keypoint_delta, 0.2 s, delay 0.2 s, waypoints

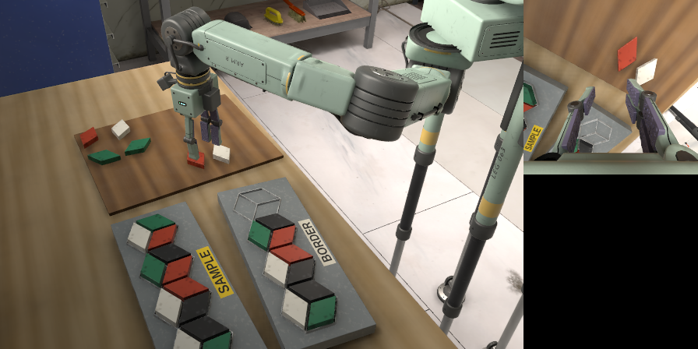R -125 613 857, 3 100 3, 51 -4 86, 50. Camera 712, 0 63 78, 100 0 0

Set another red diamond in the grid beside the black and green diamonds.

R468530562499498493492502497
